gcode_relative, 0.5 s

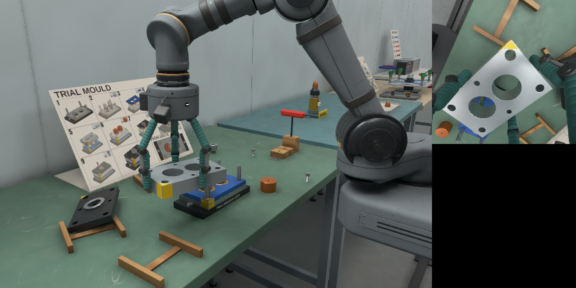R 439 341 119, 1 1 -100, 26 97 2, 112. Base. Camera -61 819 411, 60 -74 -30, -78 -63 -1

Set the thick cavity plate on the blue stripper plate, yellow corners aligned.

G91 G1 X24.8 Y-112.9 Z-5.8 A-0.1 B0.1 C13.0 S102.8
